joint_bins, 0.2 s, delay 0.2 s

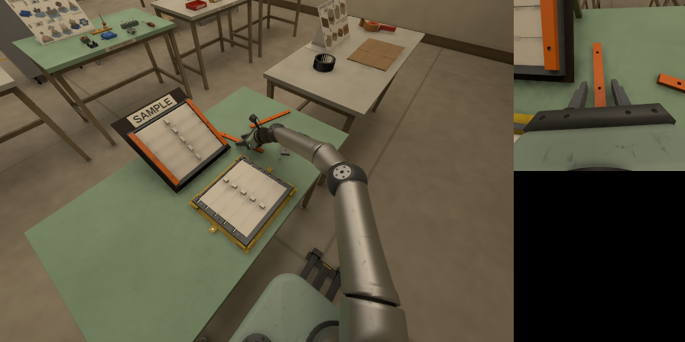R joints -27 86 59 51 -15 28 115, 467 696 18, -14 80 -59, 98 17 0, 44. Torso joints 529. Base. Camera -11 197 711, 45 38 -81, 64 -77 0

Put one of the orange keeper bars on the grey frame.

128 128 128 128 128 128 128 9 128 128 128 128
